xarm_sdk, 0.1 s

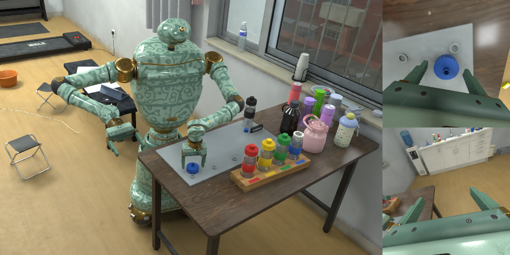R 558 -311 975, 92 25 -30, 26 -97 -1, 110. L 521 -5 792, 0 0 -100, -15 -99 0, 85. Base. Camera 1729 -513 1840, -78 31 -54, 34 94 6
right.set_servo_cartesian([558.2, -310.9, 975.2, -178.1, -72.7, 13.2])
right.set_gripper_position(850)
left.set_servo_cartesian([520.7, -4.6, 792.0, 179.9, -0.1, -8.5])
left.set_gripper_position(660)
base.move(0.0, 0.0, 0.0)

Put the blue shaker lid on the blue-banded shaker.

right.set_servo_cartesian([558.1, -310.6, 975.6, -178.2, -72.8, 13.3])
left.set_servo_cartesian([520.2, -4.4, 778.4, 179.8, -0.3, -8.6])
